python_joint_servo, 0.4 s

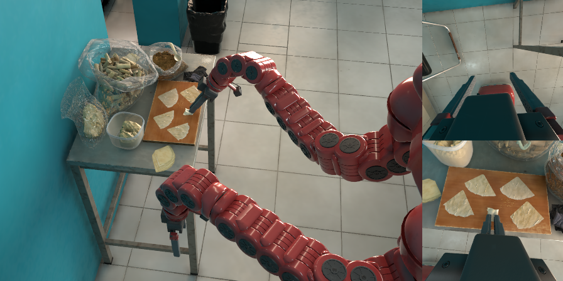R joints 2 24 25 8 39 -29 -43, 714 -498 745, 53 2 -85, 3 -100 0, 6. L joints 16 32 -23 1 4 -32 30, 669 -12 721, 0 0 -100, 0 -100 0, 80. Torso joints 471. Camera 464 695 1989, 10 -64 -76, -99 -15 -1
right.servo_j([0.032, 0.413, 0.445, 0.148, 0.678, -0.512, -0.753])
right.gripper.move(0.006)
left.servo_j([0.287, 0.553, -0.405, 0.010, 0.063, -0.557, 0.529])
left.gripper.move(0.080)
torso.move(0.471)

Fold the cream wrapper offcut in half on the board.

right.servo_j([-0.005, 0.406, 0.501, 0.178, 0.746, -0.551, -0.714])
right.gripper.move(0.008)
left.servo_j([0.285, 0.553, -0.404, 0.010, 0.062, -0.557, 0.529])
